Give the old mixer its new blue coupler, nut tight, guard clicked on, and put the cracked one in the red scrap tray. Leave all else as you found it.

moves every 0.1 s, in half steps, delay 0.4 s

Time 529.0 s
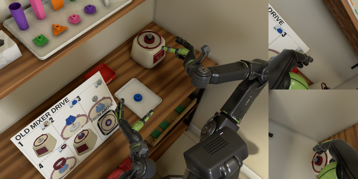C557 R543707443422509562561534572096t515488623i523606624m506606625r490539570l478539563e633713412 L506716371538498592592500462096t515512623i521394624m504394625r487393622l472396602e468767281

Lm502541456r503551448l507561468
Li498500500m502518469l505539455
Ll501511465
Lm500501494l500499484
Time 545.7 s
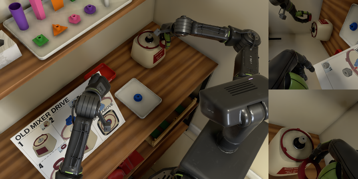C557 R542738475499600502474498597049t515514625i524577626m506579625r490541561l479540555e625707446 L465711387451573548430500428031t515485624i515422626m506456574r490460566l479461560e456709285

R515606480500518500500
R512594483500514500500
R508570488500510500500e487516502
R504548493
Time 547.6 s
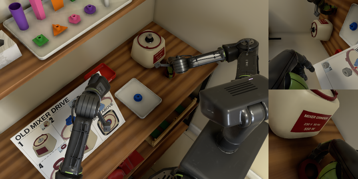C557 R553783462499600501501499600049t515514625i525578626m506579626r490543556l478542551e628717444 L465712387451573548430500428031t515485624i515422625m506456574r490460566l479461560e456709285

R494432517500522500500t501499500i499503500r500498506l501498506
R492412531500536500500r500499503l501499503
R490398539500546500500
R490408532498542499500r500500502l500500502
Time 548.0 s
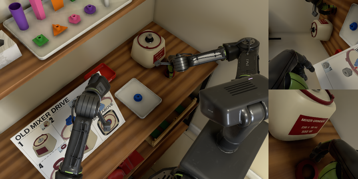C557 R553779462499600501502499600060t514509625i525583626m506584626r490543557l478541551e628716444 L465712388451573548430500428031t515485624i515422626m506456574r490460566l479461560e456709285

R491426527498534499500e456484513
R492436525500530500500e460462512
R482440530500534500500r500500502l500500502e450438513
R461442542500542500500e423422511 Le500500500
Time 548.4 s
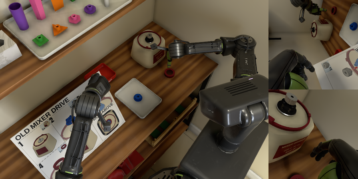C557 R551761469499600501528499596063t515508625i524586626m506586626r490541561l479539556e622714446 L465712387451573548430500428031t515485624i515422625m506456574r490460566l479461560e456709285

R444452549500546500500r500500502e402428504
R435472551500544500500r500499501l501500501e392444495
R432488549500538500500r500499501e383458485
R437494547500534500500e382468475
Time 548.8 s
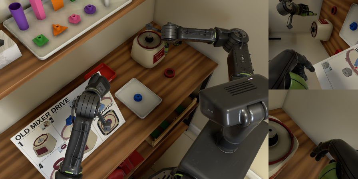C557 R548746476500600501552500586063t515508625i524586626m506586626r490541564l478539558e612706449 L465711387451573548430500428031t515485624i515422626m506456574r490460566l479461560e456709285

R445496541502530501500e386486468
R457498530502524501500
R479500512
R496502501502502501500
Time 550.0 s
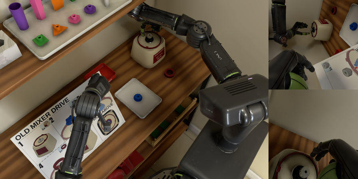C557 R525740494500600501587499550063t515508625i524586626m506586626r490540566l479539560e569691442 L465711387451573548430500428031t515485624i515422625m506456574r490460566l479461560e456709285

hold
R503504499i500499500m500497500
R503512499497500501500t500510500i500489500m500488500
R503518499m500488500
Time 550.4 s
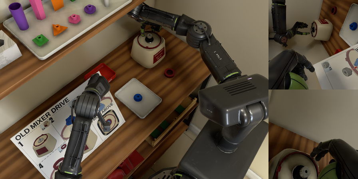C557 R525740494500600501587499550063t515508625i524586626m506586626r490540566l479539560e570692442 L465712387451573548430500428031t515485624i515422625m506456574r490460566l479461560e456709285

R503520499t500509500i500489500m500489500
R503516497t500508500
R503510497t500503500i500496500
Rt500504500
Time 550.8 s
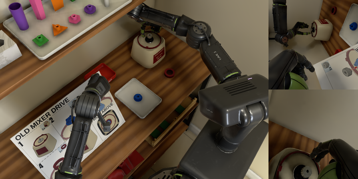C557 R525742494500600500586500550052t515512625i524580626m506579626r490540566l479539560e569692442 L465712387451573548430500428031t515485624i515422625m506456574r490460566l479461560e456709285

R501500496
hold
hold
hold
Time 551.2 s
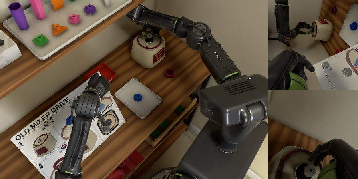C557 R525746494500600500587500550036t516521625i524572626m506571626r490540566l479539560e570694442 L465712387451573548430500428031t515485624i515422626m506456574r490460566l479461560e456709285

hold
R503496499
hold
R503496497
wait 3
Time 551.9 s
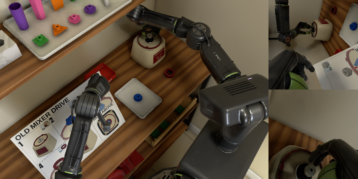C557 R525746494500600500586500550034t516522625i524571626m506571626r490540566l479539560e570695442 L465712387451573548430500428031t515485624i515422625m506456574r490460566l479461560e456709285

R501498496500498500500t499507500i500494500m500494500
R501498496500496500500
R503498499500494500500t500506499i500494499m500494499
R503498499500494500500t500502499i500498499m500499499
R503496497500492500500t501507498i500496499m500497499r500500499l500500499
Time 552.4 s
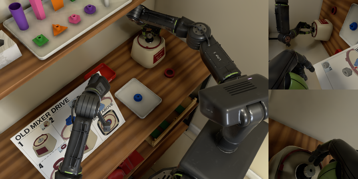C557 R525746494500600500586500550034t516522625i524571626m506571626r490540566l479539560e570694442 L465712387451573548430500428031t515485624i515422626m506456574r490460566l479461560e456709285

R501496496502488501500t501514496i499494499m500494498r500500497l500500497
R503496499502474501500t502519494i499492498m500492497
R503496499500458500500i499492498r500500497l501500497
R503496499500434500500t501515496i499493498m500494498r500500497l501501498e564486516
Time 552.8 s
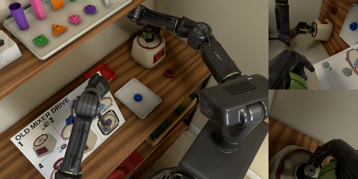C557 R525746494500600499584501553022t515528625i524565625m506565625r490540566l479539560e571694443 L465712387451573548430500428031t515485624i515422626m506456574r490460566l479461560e456709285

R503496499502412501500t501517495i499492498m500493498l501501498
R503494499502402501500t501519494i499492497m500493497r500500497l500500498
R501494498502408501500t501520493i499491497m500492497l500500498
R501496498501442503500r500500497l500500498
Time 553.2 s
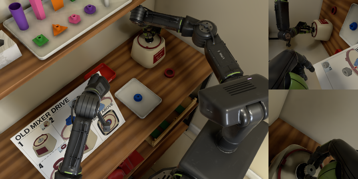C557 R525746494500600499572500569017t516531624i524563625m506563624r490540563l479539557e578694445 L465712387451573548430500428031t515485624i515422626m506456574r490460566l479461560e456709285

Rl500500498
hold
R499494497500500500500t500516495i498493498m500494497r499501499l500501498
Rt500513496i498495498m500495498l500501499
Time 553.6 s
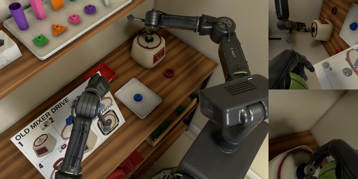C557 R525746494501600500512500599016t516531624i524562625m506562625r491540560l479540554e597693449 L465711387451573548430500428031t515485624i515422626m506456574r490460566l479461560e456709285

R501494498500492500500
R501496498502458501500t501512496m500495498r500501499l500501499e532500500
R501496498502420501500t501511497i499495499
R501494498502406501500t501512497r500502499
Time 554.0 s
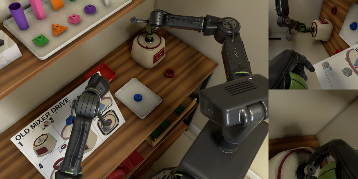C557 R525746494500600500504500600016t515531624i524562625m506563625r490540557l479540552e600693449 L465712387451573548430500428031t515485624i515422626m506456574r490460566l479461560e456709285

R501494498502408501500t501514496i499494499
R499496497501414503500t500515496i499493498m499494498e528506497
R499496497501420503500
R499494497502422501500
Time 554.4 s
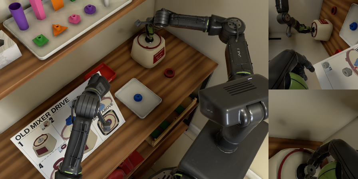C557 R525746494500600500472501596017t515531624i523563625m506563625r490541556l478542551e607694449 L465712387451573548430500428031t515485624i515422625m506456574r490460566l479461560e456709285

R499494497502422501500t500514496
R499494497502422501500t500513496i500494498m500495498
R499494496502420501500t500512496i500495498e445532508 Le500500500
R499496496502418501500t500511496m501496498
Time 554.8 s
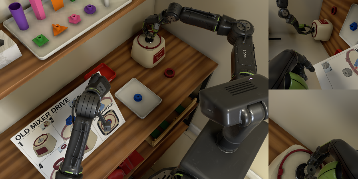C557 R525746494500600499419500558017t515531624i523563625m506563625r490543556l478542551e614696448 L465712388451573548430500428031t515485624i515422626m506456574r490460566l479461560e456709285

R497498495500426500500t500511497
R498496493500456500500t500512496
Rt500514496i499494499m500495498
Rt500515495
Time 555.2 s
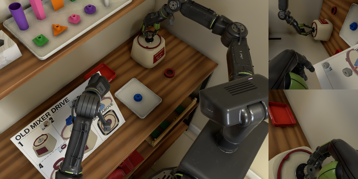C557 R525746494500600500400500503017t516531624i524563625m505563625r490543556l478542551e608701449 L465712388451573548430500428031t515485624i515422625m506456574r490460566l479461560e456709285

hold
Rt500510498i499496499m500497499
R499496496501502498500t500502500i500499500m500499500
R501496496501516498500t500498500i500502500m500501500
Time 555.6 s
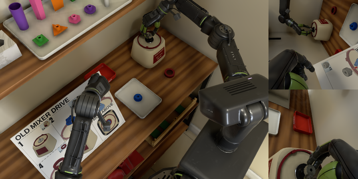C557 R525746495499600500405499469017t516530624i524562625m507562624r490543556l478542551e597703449 L465712388451573548430500428031t515485624i515422625m506456574r490460566l479461560e456709285

R503496497500548500500t501497500i500504500m500504500
R503498497500574500500t501494500i500507500m500507500r500500501l500500501
R503496497500582500500t500494500i500507500m500507500r500500503l500499503
R501496496499582502500t500496500r500499503l501497504
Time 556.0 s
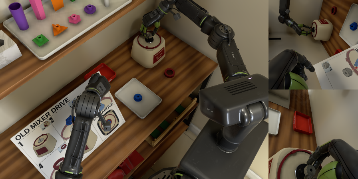C557 R525746495500600500405499470018t515530624i524562625m506563625r490543556l478542551e596703449 L465712388451573548430500428031t515485624i515422625m506456574r490460566l479461560e456709284

R499498496497582501500r500498507l500499504
R499498496497580501500r500499504l500499502
R499498497499580502500i499500500r500500504l500500502
R501496498500586500500r500500502
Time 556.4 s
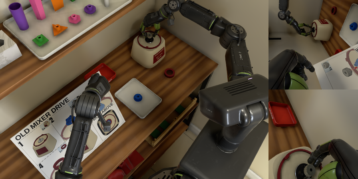C557 R525746494501600500400501509028t516525625i524568625m507568625r490543557l478542551e610702449 L465712387451573548430500428031t515485624i515422625m506456574r490460566l479461560e456709284

R501496498498594499500t499500500r500500502l501500502
R501496498498602499500r500500502
R501498496498606499500r500500502l500500502
R501500496498610499500r500499501l500500502e404490498
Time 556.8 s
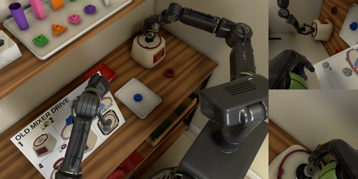C557 R525746494500600500429500571034t516522624i524571625m507571625r490541563l478540556e614700448 L465712387451573548430500428031t515485624i515422626m506456574r490460566l479461560e456709285

R501500496498612499500
R501496496497606497500e383494483
R502500494497596497500
R502498494498588499500
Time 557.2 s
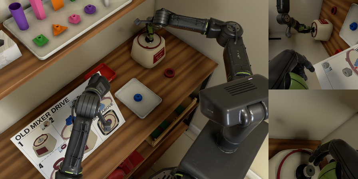C557 R525746495499600500497500600034t515522624i523571625m507571625r490541565l479539558e602699449 L465712387451573548430500428031t515485624i515422625m506456574r490460566l479461560e456709285

R502500494498562499500
R502498494498528499500
hold
hold
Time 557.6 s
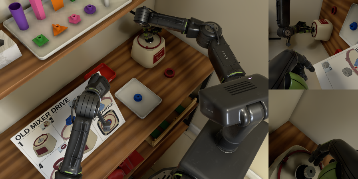C557 R525746495499600500569500572034t515522624i523571625m507571625r490540566l479539559e580698446 L465712387451573548430500428031t515485624i515422625m506456574r490460566l479461560e456709285

Rt500502500i500499500
R501498496500496500500t500505500i500496500m500491500
R499498496500494500500t500505500i500496500
R501498498500494500500t500505500i500495500m500496500
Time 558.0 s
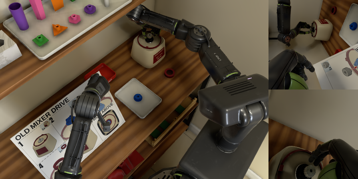C557 R525746495499600500587501549034t515522624i523571625m507571625r490540566l479539559e570699443 L465712387451573548430500428031t515485624i515422625m506456574r490460566l479461560e456709284

R503498499500494500500t500505500i500495500m500497500
R503498497500492500500t500505500i500495500
R503496497500484500500t500503499i500499500m500499500
R503496499502452501500t501508498i500498499m500497499r500501498l500500499e551492517
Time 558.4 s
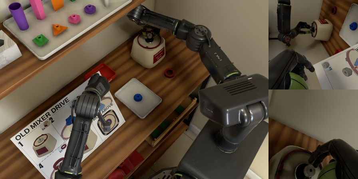C557 R525746494499600500586501552025t515526624i523568625m507564625r490540566l479539559e571699443 L465712387451573548430500428031t515485624i515422625m506456574r490460566l479461560e456709284

R503496499502420501500t501513496i499496498m499495498r500500497l501500497
R504496499502404501500t501515495i499494498m499494497r500500497
R503496499502396501500t500515495i499494498m500494497r500500497
R503496499502394501500t500516495i499492498m500493497r500500497l500500498e596500508
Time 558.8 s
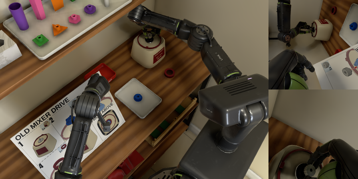C557 R525746494500600499581501558020t515529625i523564626m507563625r490540566l479539559e574699444 L465712387451573548430500428031t515485624i515422626m506456574r490460566l479461560e456709284

R501494498502394501500r500500497l500500498
R501494498502396501500r500500497l500501498
R501494498501398503500t499515496r500500497l500501498
R501494498501404503500
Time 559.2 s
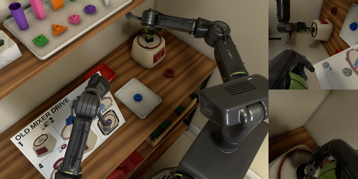C557 R525746494500600499525501597017t516531624i523564625m506561624r490540563l479539556e594698449 L465711387451573548430500428031t515485624i515422626m506456574r490460566l479461560e456709284

R501494498501412503500r500501498l500501498e522506497
R501494498501418503500
R501494498502420501500
R499494497502420501500t499514495r499501499l500501499
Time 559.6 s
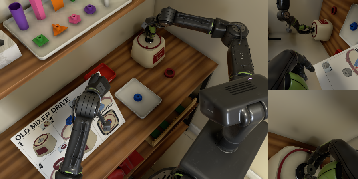C557 R525746494501600499449501586017t516531624i523564625m506562625r490540559l479540554e611700449 L465712388451573548430500428031t515485624i515422626m506456574r490460566l479461560e456709285

R499494497501420503500
R501494498501418503500t498513495r499501499
R501496498502418501500
R499496496502446501500
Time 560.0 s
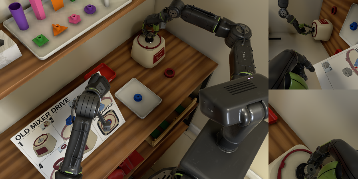C557 R525746494501600499411501545016t516532624i523564625m506562625r491541557l478541552e614701449 L465712388451573548430500428031t515485624i515422626m506456574r490460566l479461560e456709284

hold
Rt500515496r500501500
hold
Rt500512497i499494498m500494498
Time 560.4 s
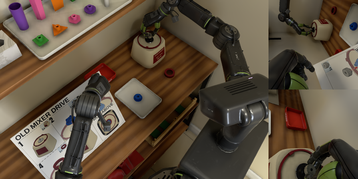C557 R525746495500600500403500477017t515531624i523564625m506562625r490542556l478542551e600704449 L465712388451573547430500428031t515485624i515422626m506456574r490460566l479461560e456709284

R501496496500502500500t500504499i500498499m500498499
R501496498500508500500t500499500i500501500m500501500r500499500
R501496498500536500500t500497500i500503500m500503500
R501496496500568500500t500495500i500505500m500505500
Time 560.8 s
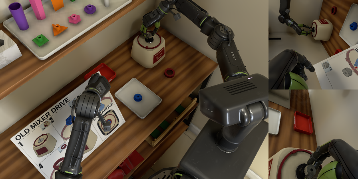C557 R525746494499600500405499469017t515531624i523563625m506561625r490543556l478542551e597704449 L465712388451573548430500428031t515485624i515422626m506456574r490460566l479461560e456709284

R504496495500582500500t500493500i500506500m500508500r500500503l500500502
R502496494498584499500t500495500r500499504l501498505
R499496496497582501500l501497505
R497496497499582502500r500499506l501498505
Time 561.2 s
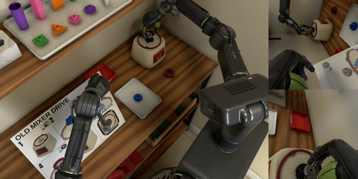C557 R525746495500600500402500481020t515529624i523565625m506563625r490542556l478542551e601704449 L465712388451573548430500428031t515485624i515422626m506456574r490460566l479461560e456709284

R499498497499582502500l500500502
R501496498497586501500r500500504l500500502
R501498496498594499500r500500502l500500502
R499498496498600499500
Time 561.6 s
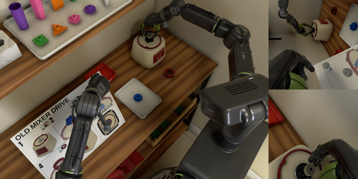C557 R525746494500600500409500542033t514523624i523570625m506571625r490541560l479540555e614703449 L465711387451573548430500428031t515485624i515422625m506456574r490460566l479461560e456709284

R499498497498606499500r500500501
R501498498499608497500e406490499
R501498496499610497500
R501496496498610499500
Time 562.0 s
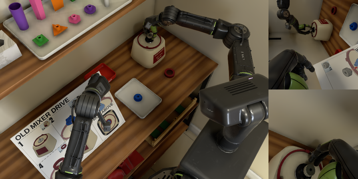C557 R525746494500600499455500589033t514523624i523571625m506571625r490540565l478540558e611701449 L465712388451573548430500428031t515485624i515422626m506456574r490460566l479461560e456709284

R502498494496600499500
R502500494497590497500
R502500494497568497500
R502498494498534499500
